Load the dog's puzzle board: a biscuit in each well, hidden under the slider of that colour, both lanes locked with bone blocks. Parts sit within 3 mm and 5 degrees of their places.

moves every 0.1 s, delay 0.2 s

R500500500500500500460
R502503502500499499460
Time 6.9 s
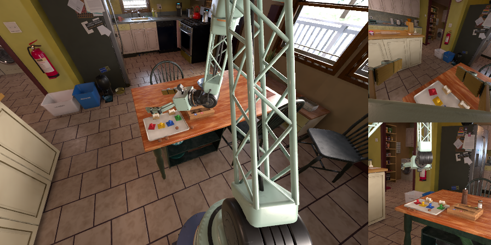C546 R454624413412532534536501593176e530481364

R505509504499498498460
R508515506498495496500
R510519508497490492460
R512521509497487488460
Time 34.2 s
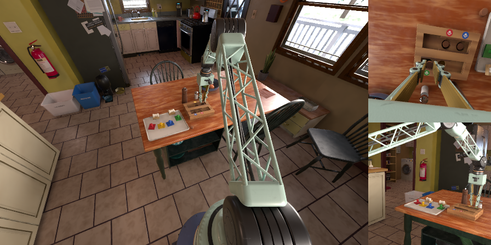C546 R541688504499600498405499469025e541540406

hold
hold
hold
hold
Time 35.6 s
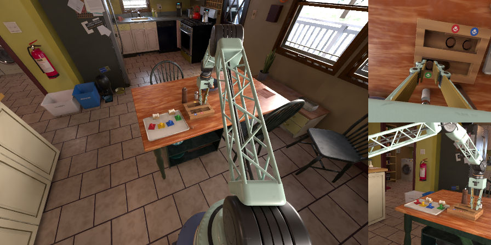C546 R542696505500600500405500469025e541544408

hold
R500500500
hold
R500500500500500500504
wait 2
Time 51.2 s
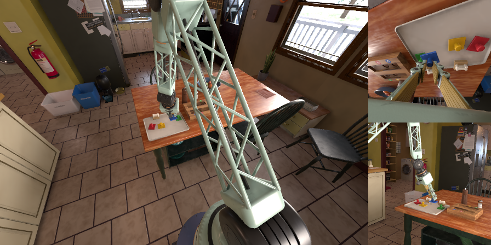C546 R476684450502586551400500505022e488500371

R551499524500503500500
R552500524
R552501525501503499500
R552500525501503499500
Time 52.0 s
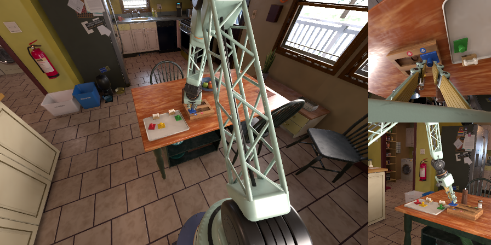C546 R517682470505586551401499511022e518500381

R551502524501503499500
R545504522
R538507518
R524509511501501499500
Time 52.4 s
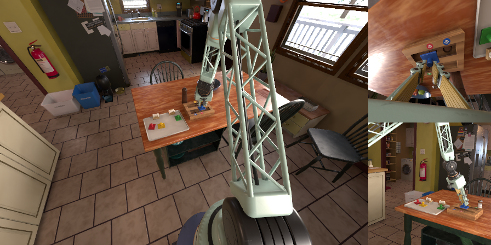C546 R539683480507586550401499515022e533503385

R512510505
R503508502
R501504500
R500502500
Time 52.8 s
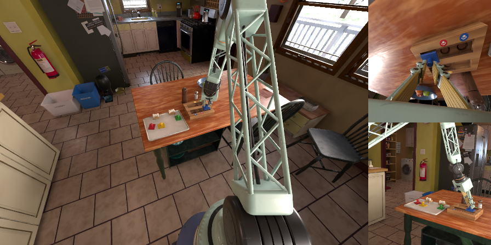C546 R548686484507586550401499516022e541507388

hold
hold
hold
hold
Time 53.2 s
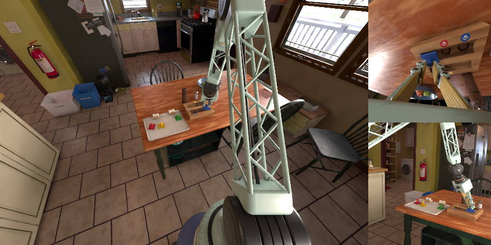C546 R548687484508586551401500516022e541509389

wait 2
R500503500
R500507500
R500509500
R500510500
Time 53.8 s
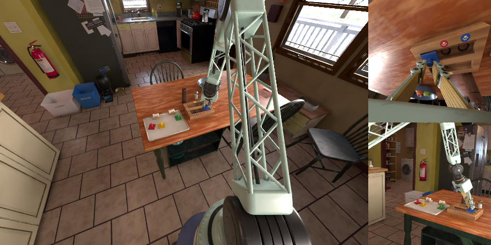C546 R548688484508586551401500516022e541509389

R500509500
R500508500
R500504500
hold
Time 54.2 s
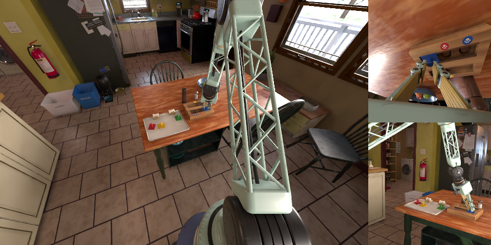C546 R548692484508586551401500516022e541512391

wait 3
R497501499
R492501497
R483500494
R476500492
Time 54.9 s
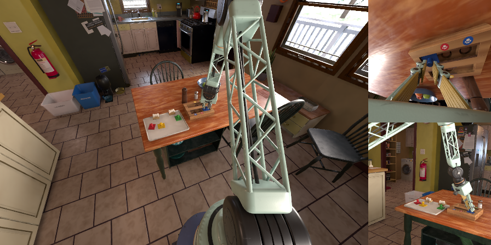C546 R548692484508586551401500516022e540512392

R471500491
R469500490
R469500489
R468500489
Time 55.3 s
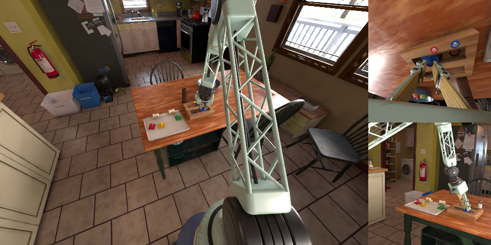C546 R539692481508586551401500516022e534512391

R469500490
R471500490
R479500493
R487500495
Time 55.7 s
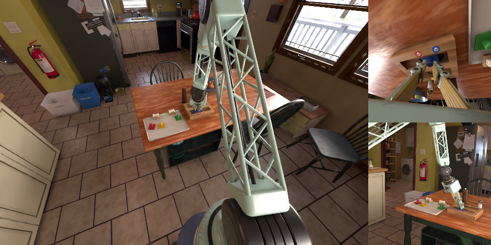C546 R526692477508586551401500516022e524510390

R494500498
hold
hold
hold
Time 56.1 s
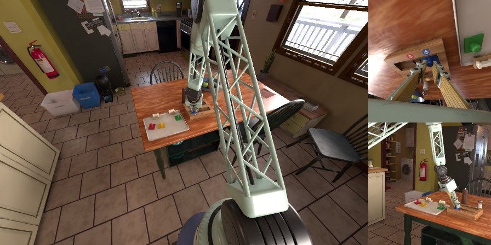C546 R519692474508586551401500516022e519510389

R500500500500500500514
hold
hold
hold
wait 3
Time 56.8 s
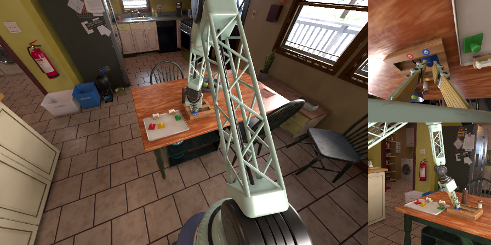C546 R519692474508586551401500516022e519510389

hold
hold
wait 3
R500494500
R500488501
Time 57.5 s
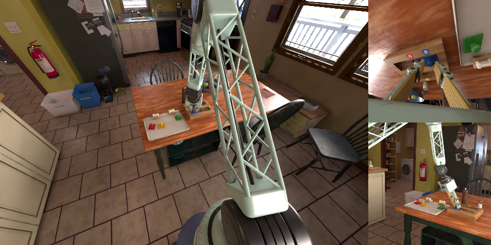C546 R519692474508586551401500516036e519510389

R501486504500501501500
R502490509500502503500
R503495512498506508500
R503498511497509512500
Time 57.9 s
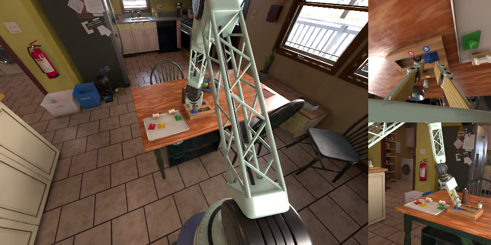C546 R519689475508586551401500516036e520507387

R503499510496509512500
R503500509495509511500
R502499509495509510500
R502500510493510510500
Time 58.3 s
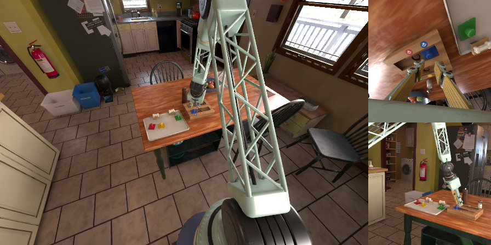C546 R521688479502588547405488527036e525507387

R502499511492512509500
R501499512492513507500
R502500512492513504500
R503501511492514502500
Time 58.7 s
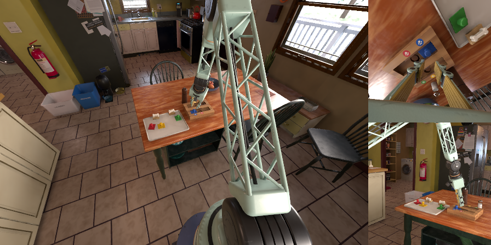C546 R522688483495592538414477545036e530509389

R505502511492514500500
R503501511493515498500
R503501512494515495500
R504503511495516492500
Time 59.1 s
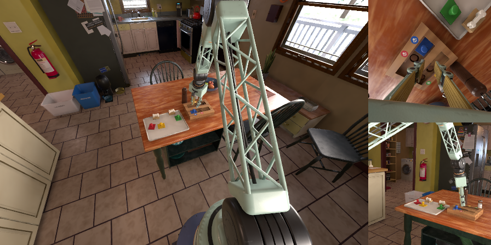C546 R523688488499596527425482563036e530513392

R504502511497516490500
R504501511499516488500
R503502511500516487500
R502502511502515486500
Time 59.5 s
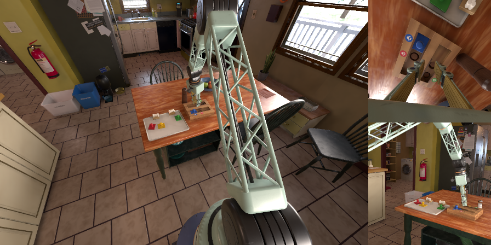C546 R525688492514597518440494580036e524520396

R503503510504514485500
R502502510505513485500
R502503510506512486500
R502505510506509490500
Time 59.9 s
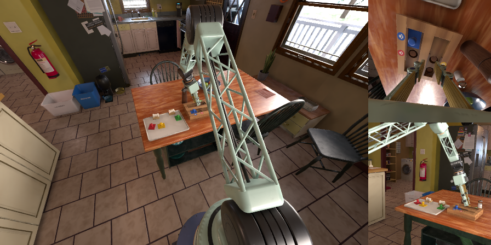C546 R527689497534593515458501591036e515529399

R502507508504505493500
R501507505
R499506502
hold
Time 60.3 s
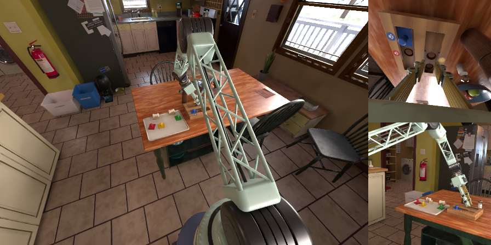C546 R528691500547587515469501595036e507538402

R500500499501500500500
hold
R500500500
R500500501500500500464
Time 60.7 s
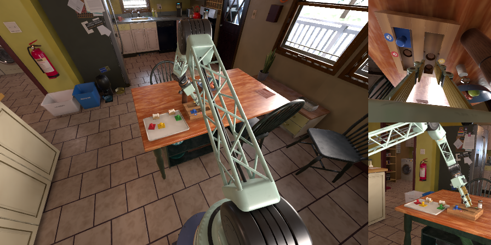C546 R528692500548587515469500595036e507539403

hold
R500500500
hold
hold
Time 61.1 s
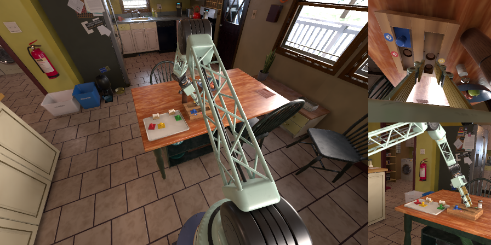C546 R528692501548587515469500595033e507539403

hold
hold
hold
R500504500
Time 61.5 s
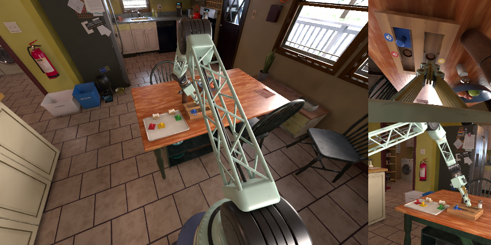C546 R528692500548587515469500595000e507539403

R499508500
R499511500
R499511500
R500509500
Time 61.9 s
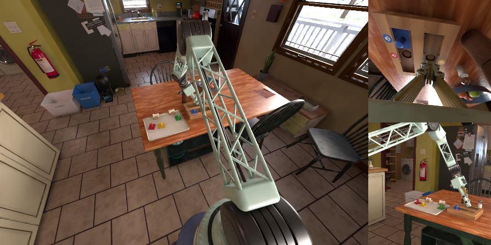C546 R528694500548587515469500595000e507540403

R500508500
R500506500
R500505500
hold
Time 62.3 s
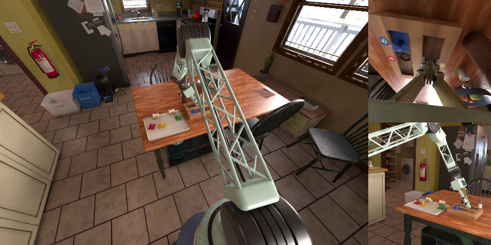C546 R527698501548587515469500595000e506543404

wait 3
R500502500500499500500
hold
hold
R501502500
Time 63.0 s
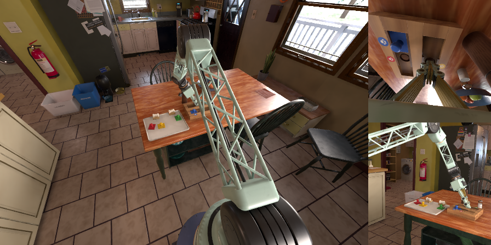C546 R527698501548587516469500595000e506543404

R502502500
R503502500
R503502500
hold
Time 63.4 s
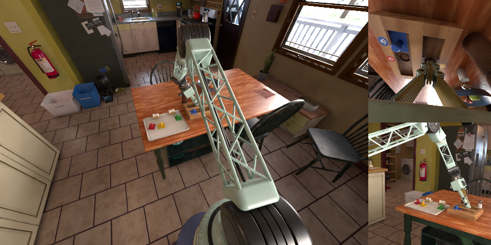C546 R528698501547587516468500595000e506543404

R502502500
R502500500
R501496500
R500490500
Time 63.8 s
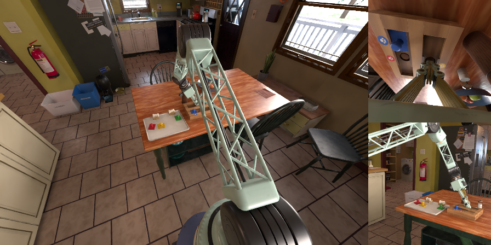C546 R528698501547587516468500595000e507543404

R500485500
R500486500
R500490500
R500495500
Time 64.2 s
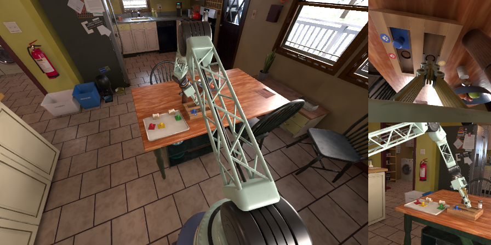C546 R528695501547587516468500595000e507541403

hold
hold
hold
hold
hold
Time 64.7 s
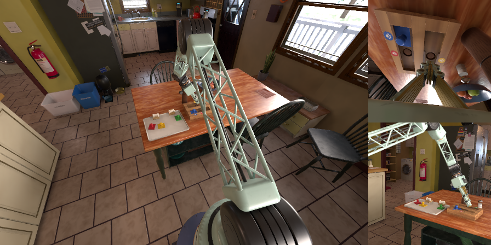C546 R529692501547587516468500595000e507539403

hold
R499494500500500500536
R497488498
R492482493500499500500
R486482487500497500500
R478485481500495500500
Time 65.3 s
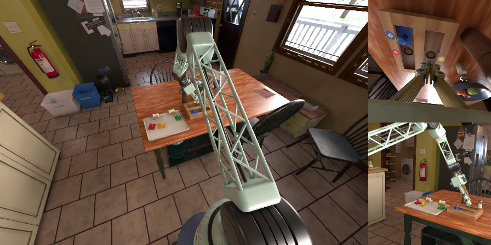C546 R528689500547587516468500595007e507537402

R472488476500493499500
R466495471500491499500
R462498467499489499500
R459499466499489499500
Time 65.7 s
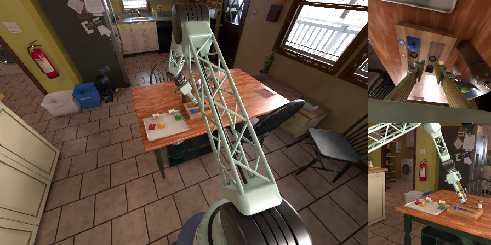C546 R518683492546586521460499592036e502527396

R458500465499489499500
R459501465499490499500
R461501466499490500500
R464504470499491500500
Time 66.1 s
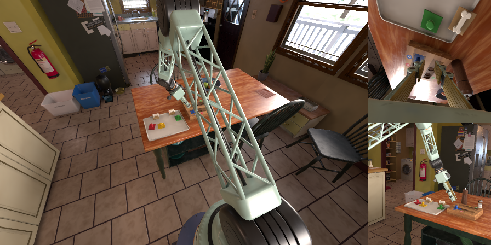C546 R501683478544585529445499584036e491518387

R470508474499492500500
R477514480499494500500
R484517485
R491516492499499501500
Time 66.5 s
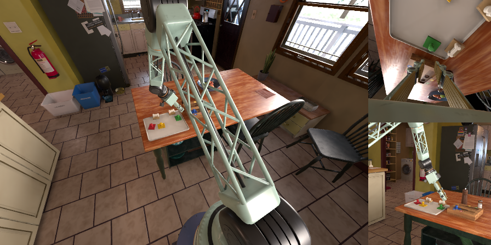C546 R487685466540584536435499576036e481514380

R496513497
R500507499
hold
hold
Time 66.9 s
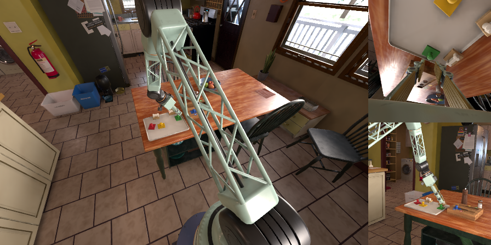C546 R483691463540584536433500574036e477517380

R500500500
hold
hold
hold
R500504500
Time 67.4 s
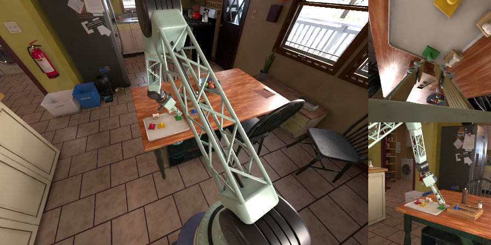C546 R483691463539585536433500574036e477517380

R500509500
R500514500
R500516500
R499513500
R499509500
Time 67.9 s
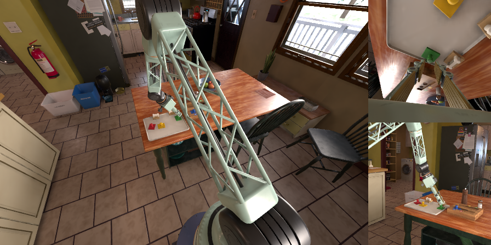C546 R483695463539585535433500575036e476520381

R500504500
hold
hold
hold
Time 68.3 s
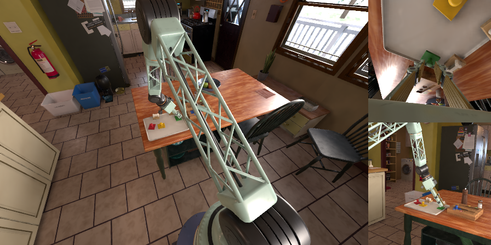C546 R483699463539585536433500575036e475523383

R500500500500500500484
hold
hold
hold
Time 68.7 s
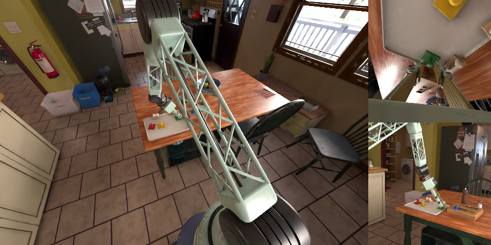C546 R483699463539585536433500574032e475523383

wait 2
R500494500
R500486500500499500500
R501476501499496501500
R502472503499492502500
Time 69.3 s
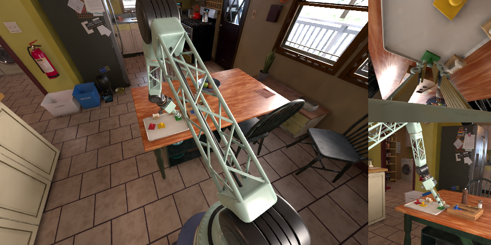C546 R483698463539585536433500574022e476522383

R504473505497487502500
R506477506496483502500
R509483508496481502500
R510484510497481503500
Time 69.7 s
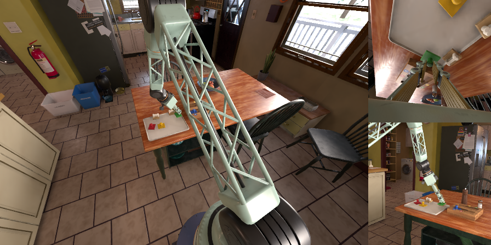C546 R484688464534586539425499567022e481513379

R511488512497481503500
R512489514497480502500
R514493514498480502500
R514495515499481502500
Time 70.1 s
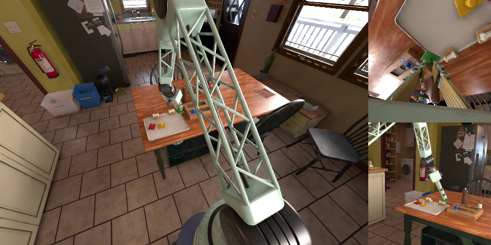C546 R488681468520589542410500544022e492504377

R515497515499481502500
R514499516499481502500
R515499516500480502500
R515499517501480502500
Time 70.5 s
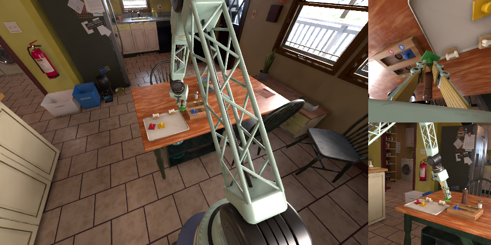C546 R493679474507590543401499517022e505501379

R515499517501480502500
R514499517501481501500
R514499517502481501500
R514499518503481501500
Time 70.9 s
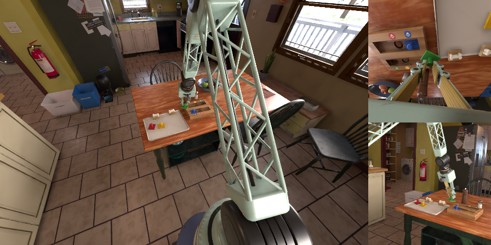C546 R500679480493590543401497489022e517502382

R515500517504481502500
R514501517504481502500
R514503517504481502500
R514506516505481501500
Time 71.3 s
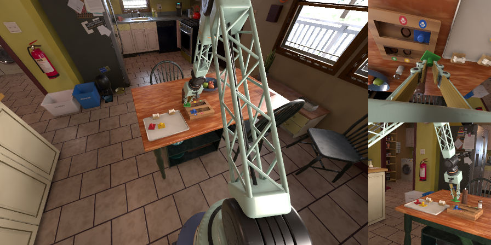C546 R505679486480588543408497462022e528505386

R513509515504484501500
R512513513504488501500
R508514509502493501500
R504513505
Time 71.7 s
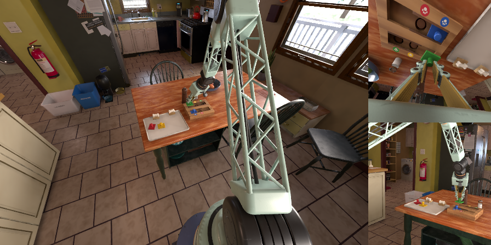C546 R511681493468586540421499439022e538512392

R500508502
R500505501
hold
hold
